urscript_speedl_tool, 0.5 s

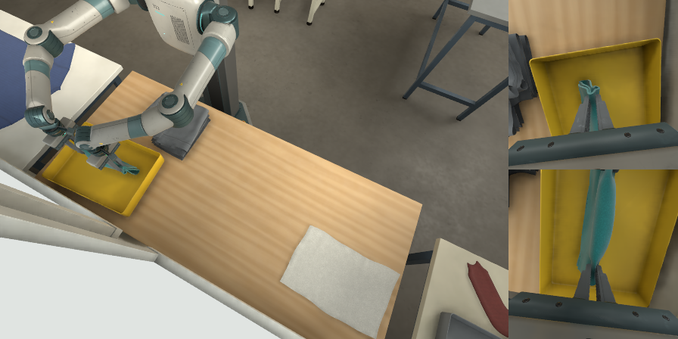R -782 1086 548, 0 100 -1, -41 -1 -91, 12. L -588 1084 461, -1 100 0, -41 -1 -91, 14. Base. Camera 1986, 1 92 38, 100 -1 0

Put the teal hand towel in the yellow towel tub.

speedl(in_tool([0.001, -0.092, -0.065, 0.00, 0.00, 0.00]), a=5) # right
rq_move(242) # right
speedl(in_tool([0.001, -0.091, -0.064, 0.00, 0.00, 0.00]), a=5) # left
rq_move(240) # left
set_base([0.000, 0.000, 0.000])
